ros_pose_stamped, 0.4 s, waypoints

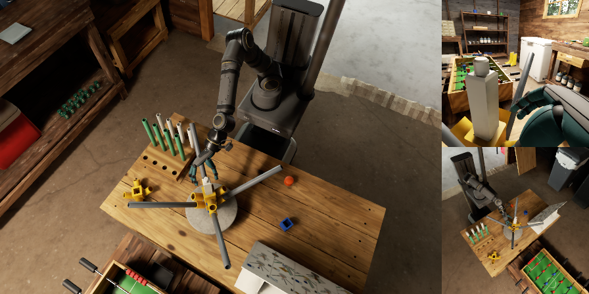R 619 2 990, 49 45 -75, 70 -72 3, 61, tips 11 -2 104, 18 73 106, 3 72 106. Base. Camera 927 273 1918, -42 -27 -87, -49 87 -3
pose: {position: {x: 0.6190, y: 0.0023, z: 0.9902}, orientation: {x: -0.864, y: -0.355, z: -0.334, w: 0.122}}
gripper: {position: 0.0614}
thumb: {thumb_x: 0.0108, thumb_y: -0.0016, thumb_z: 0.1044}
index: {index_x: 0.0179, index_y: 0.0728, index_z: 0.1062}
middle: {middle_x: 0.0027, middle_y: 0.0720, middle_z: 0.1064}
base: {forward: 0.0000, left: 0.0000, turn_left: 0.000}

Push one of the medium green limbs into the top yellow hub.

pose: {position: {x: 0.5915, y: -0.1471, z: 1.0244}, orientation: {x: -0.893, y: -0.181, z: -0.411, w: 0.014}}
gripper: {position: 0.0615}
thumb: {thumb_x: 0.0103, thumb_y: -0.0027, thumb_z: 0.1039}
index: {index_x: 0.0179, index_y: 0.0729, index_z: 0.1053}
middle: {middle_x: 0.0037, middle_y: 0.0732, middle_z: 0.1052}
base: {forward: 0.0000, left: 0.0002, turn_left: 0.000}
